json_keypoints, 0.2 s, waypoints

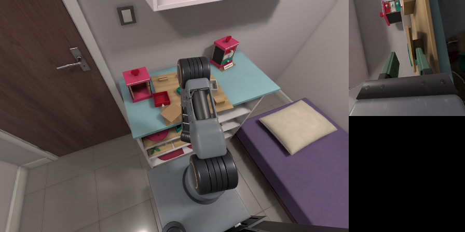R 409 -169 857, 73 -67 -13, -12 6 -99, 41. Base. Camera 6 140 1536, 51 -20 -83, -37 -93 0
{"arm": {"points": [321.5, -88.5, 872.8, 413.1, -170.5, 887.2, 405.6, -166.9, 826.9]}, "base": [0.0, 0.0, 0.000]}

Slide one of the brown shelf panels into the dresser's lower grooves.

{"arm": {"points": [331.3, -98.4, 867.6, 423.2, -180.0, 881.7, 416.0, -176.3, 822.3]}, "base": [-0.5, 0.0, 0.000]}
